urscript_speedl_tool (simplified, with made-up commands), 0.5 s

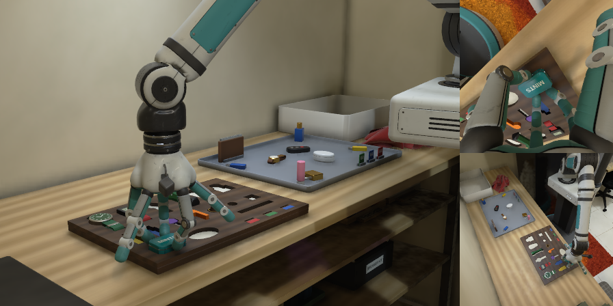R -109 361 876, 0 100 0, -71 0 70, 38, tips 0 -28 147, 113 -37 129, 15 22 146, -15 22 147, -113 -37 129. Base. Camera 1179, 0 24 97, 100 1 0

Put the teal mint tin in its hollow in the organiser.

speedl(in_tool([0.000, 0.000, 0.000, 0.00, 0.00, 0.00]), a=5)
rq_move(187)
set_thumb([0.000, -0.007, 0.001])
set_index([0.000, 0.000, 0.000])
set_middle([0.001, 0.004, 0.001])
set_ring([-0.001, 0.004, 0.001])
set_little([0.000, 0.000, 0.000])
set_base([0.000, 0.000, 0.000])
